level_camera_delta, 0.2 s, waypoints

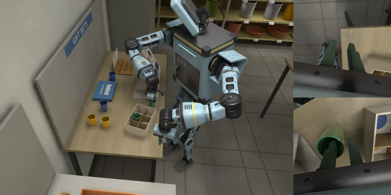R 55 1085 1142, 1 100 5, -26 5 -96, 24. L 111 1004 734, 0 100 0, -94 0 35, 24. Base. Camera 1162, 1 67 74, 100 -2 0

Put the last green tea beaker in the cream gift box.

R500500500501500500476 L500500500 B500500500
